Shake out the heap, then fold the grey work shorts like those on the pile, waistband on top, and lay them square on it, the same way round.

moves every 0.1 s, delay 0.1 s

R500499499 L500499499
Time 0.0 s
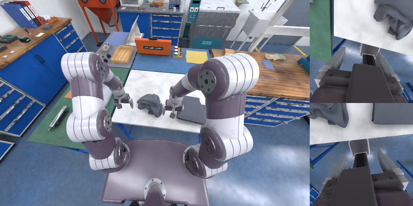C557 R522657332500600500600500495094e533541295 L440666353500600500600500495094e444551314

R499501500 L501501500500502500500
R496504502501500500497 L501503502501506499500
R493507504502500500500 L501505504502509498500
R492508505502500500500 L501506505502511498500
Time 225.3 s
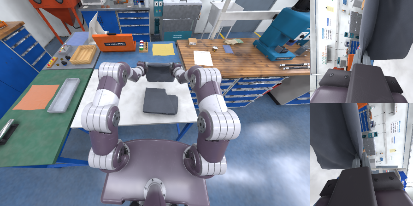C557 R526631428479526594502404527009e541570321 L480631431531527591498596472009e455569327

hold
hold
hold
hold
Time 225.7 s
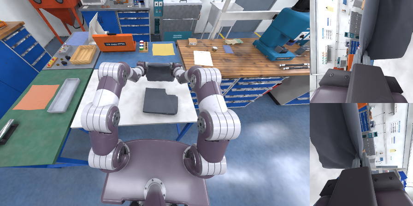C557 R526631429479526594501404527009e541570321 L480631431531527591498596472009e455568327

hold
hold
hold
hold
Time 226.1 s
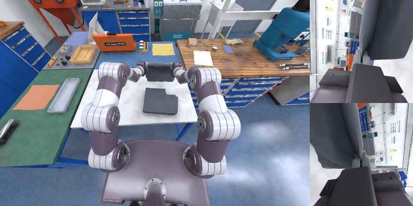C557 R526631428479526594501404527009e541570321 L480631431531527591498596472009e455568327

hold
hold
hold
hold
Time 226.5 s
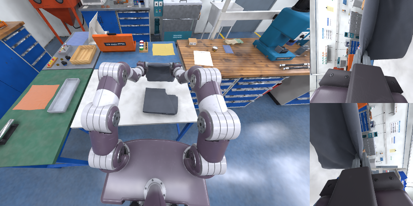C557 R526631429479526594501404527009e541570321 L480631431531527591498596472009e455568327

hold
hold
hold
hold
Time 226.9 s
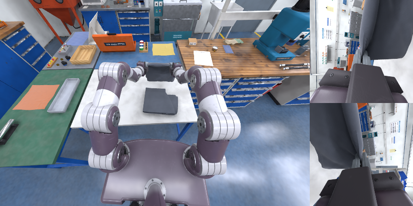C557 R526631429479526594501404527009e541570321 L480631431531527591498596472009e455568327

hold
hold
hold
hold
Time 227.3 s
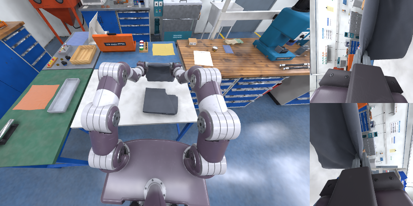C557 R526631429479526594501404527009e541570321 L480631431531527591498596472009e455568327

hold
hold
hold
hold
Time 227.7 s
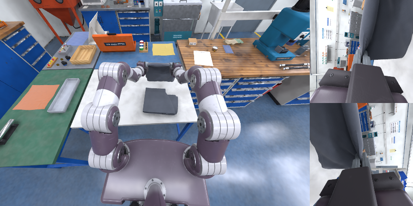C557 R526631429479526594501404527009e541570321 L480631431531527591498596472009e455568327

hold
hold
hold
hold
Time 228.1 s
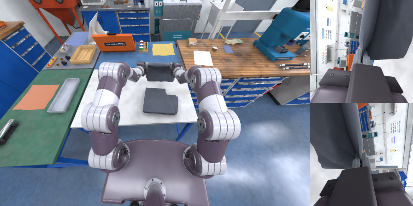C557 R526631429479526594501404527009e541570321 L480631431531527591498596472009e455568327

hold
R501502496 L501502497
R501506494 L501506495
R502508493500501500500 L501508493
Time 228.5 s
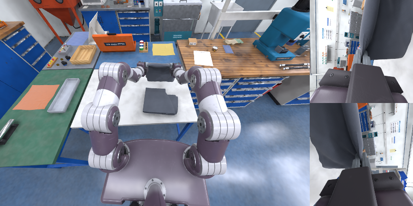C557 R527632428479526594501404527009e541570321 L480632431531527591498596472009e455569327

R502508492 L501508492
R501509490 L501509491500501500500
R501510489 L502510490
R502511488500501500500 L501510488
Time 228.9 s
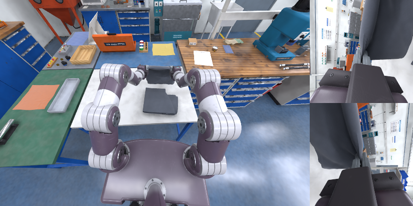C557 R527637424480527594502404527009e541571321 L481637428532527591498596472009e456570327

R502511487 L501510487
R501511485 L501511485
R500511483 L500512483
R499511481 L499512481
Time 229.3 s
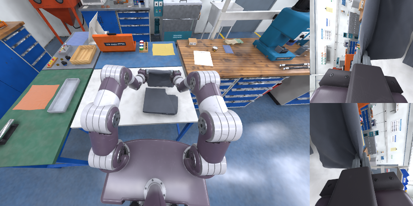C557 R528643418481527594502404528009e541573320 L481643421532527591498596472009e456571327

R498512479 L499512480
R498513478 L499512479
R499513478 L499513478
R499513479 L499513478
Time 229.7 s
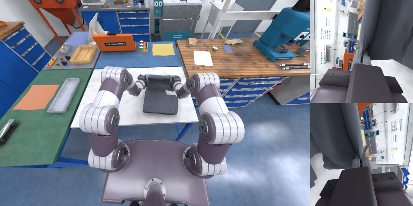C557 R527648410481527594502404528009e540573319 L481648413532527591498596472009e457572326

R499514478 L500513478
R499514478 L500514478
R499514478 L499514477
R499514478 L499514477
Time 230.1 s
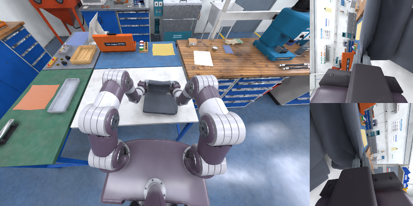C557 R527655400481527594502404528009e540575318 L480655404532527591498596472009e457574325

R499514477 L499515478
R498515477 L499515478
R498515478 L499514478
R499514479 L499514478
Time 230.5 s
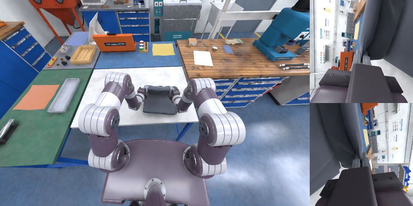C557 R526662390481527594502404528009e539580318 L480662393532527591498596472009e458579325

R499514479 L499514479
R499515479 L499515479
R499514480 L499514480
R499514480 L499514480
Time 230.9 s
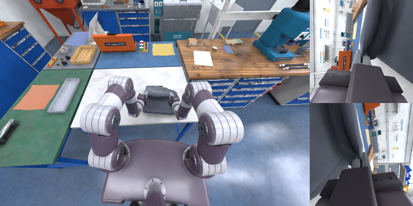C557 R526669381481527594502404528009e538585318 L479669384532527591498596472009e459585326

R499515480 L499515481
R499515482 L500515482
R499514483 L500514482
R499513483 L499514483
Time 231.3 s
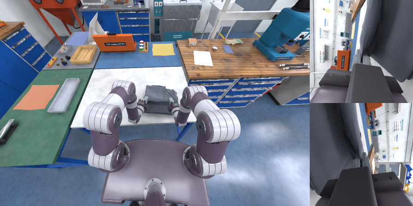C557 R525676373481527594502404528009e537592318 L479676376532527591498596472009e460591326

R499513484 L499513484
R499512486499500501500 L499512486499500500500
R499511487 L500511487
R499510489499500500500 L500510489499501500500
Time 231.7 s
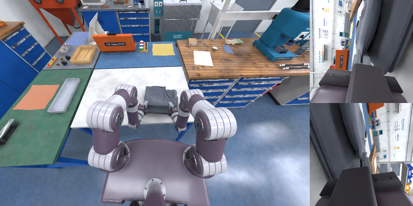C557 R525681368481527594502404528009e536596318 L478681371532527591498596472009e461596326

R500509490498500500500 L499509490498501500500
R500507492 L499507492498500500500
R499506494499499500500 L500506494
R499503496 L500503496499500500500
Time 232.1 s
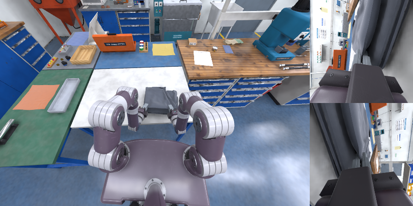C557 R525685364480529594502405530009e535600318 L478685367532529590498595470009e462601326

R500500498499500500500
hold
hold
R500501497 L500501497
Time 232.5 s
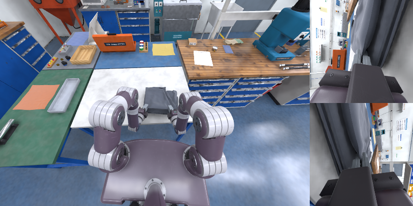C557 R525686364480530593502405531009e535600318 L478686367532530590498595469009e462601326

R500502495 L500502496
R500503494 L500503495
R500503495 L500503495
R500501497
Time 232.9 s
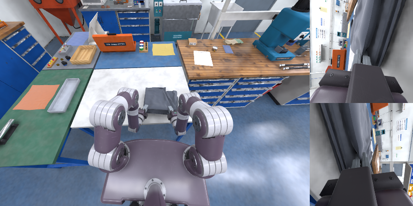C557 R525687362480530593502405531009e535602318 L478687366532530590498595469009e462602326

L500500498
R500499498
hold
R500499499500500500514 L500499499500500500514
R500498499500500500507 L500498499500500500507
R500498499499500500508 L500499499499500500507
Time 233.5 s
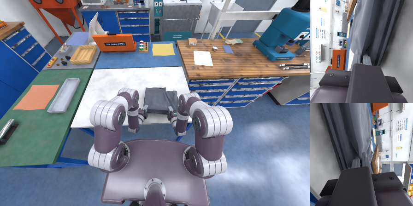C557 R525687362480529594502405530023e535602318 L478687366532529590498595470022e462602327

R500495502499500500500 L500496502499500500500
R500493502498500500512 L500496501497500501506
R500495501496500500500 L500495500495500500500
R501497498494500501500 L499497498493500500500
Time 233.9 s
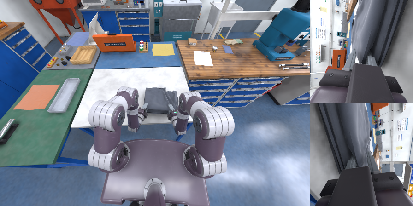C557 R525685363480532593502406533034e535598318 L478685366532532589497594467033e462598326

R501497493492500501500 L498497493492500500500
R501498489490500501500 L497498489490500501500
R502499486489500501500 L496499486489500501500
R503499484489500500504 L496499485489500501504
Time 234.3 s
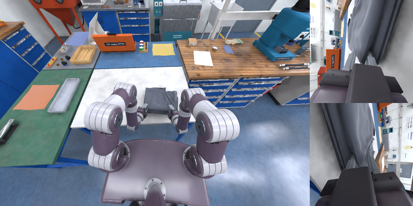C557 R525685359480544587503411546034e536590317 L477685363531545584497589454033e460590325

R503498484489500500500 L496498485489500500500
R504496485489500501504 L495496485489500500505
R506490487489500501500 L493491487489500501500
R508485489490500501505 L492485490491500501505
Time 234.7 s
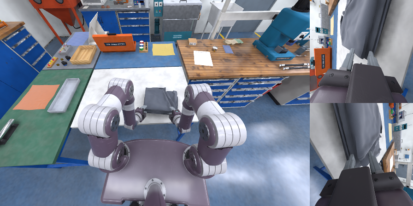C557 R527684353480557580504419559042e538583315 L475684357531557576496581441042e459583323

R510479491492500501500 L489479492492500501500
R512476494494500500505 L487476495493500500505
R513475498495500500500 L488475498495500500500
R511477500 L489477500497500500500
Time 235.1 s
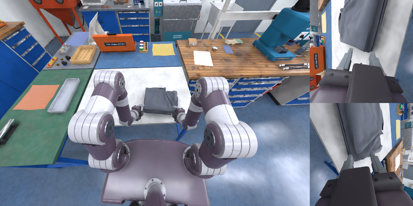C557 R532674349479567571505428569052e545565307 L470674354530567568496572431052e451565316

R507485500499500500500 L493485501
hold
hold
hold
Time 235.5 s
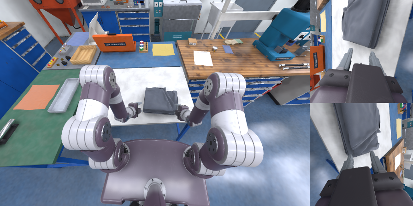C557 R534669349479568570505429570052e546561305 L467669354530568566496571429052e449561314

hold
hold
R503493498500500500505 L497493498500500500505
R507488497500500500512 L494488498500500500512
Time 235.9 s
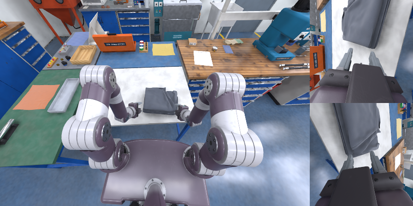C557 R534669349479568570505429570052e546561305 L468669354530568567496571429052e449561314

R509484496 L491484497
R510481497500500500509 L489481498500500500509
R511480497 L488479498
R512478497500500500508 L488479498500500501508
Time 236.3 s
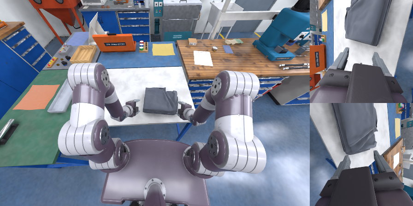C557 R538662348479568570505429571073e549553297 L463662354531568566496571429073e445552306

R513477496 L488478498
R513478496500500500508 L488478497500500500508
R511480497 L488479498
R511481497500500499505 L489481499501500500505
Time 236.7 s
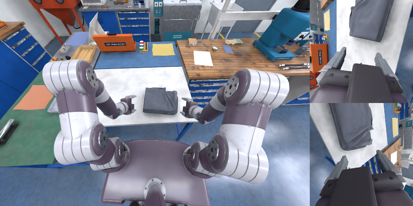C557 R543653347479568570505429571089e551547290 L458653353530569566495570429089e443546299

R509484498 L490484499
R507486499 L492486499500500500500
R504492499 L496492499e501495490
Le501499495
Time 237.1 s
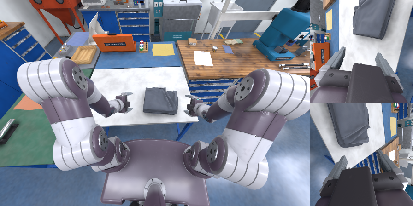C557 R547646346479569570505429571094e551541282 L454646353530568567495571430094e442541291

hold
hold
hold
hold
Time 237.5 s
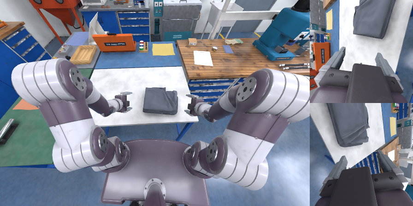C557 R547645346479569570505429571094e551541282 L454645353530568567495571429094e442541291

hold
hold
hold
hold
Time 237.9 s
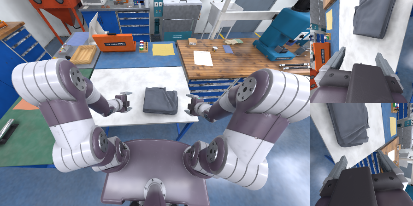C557 R547645346479569570505429571094e551541282 L454645353530568567495571429094e442541291

hold
hold
hold
hold
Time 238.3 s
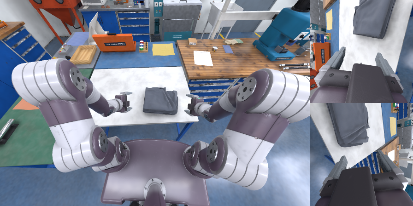C557 R547645346479569570505429571094e551541282 L454645353530568567495571429094e442541291

done
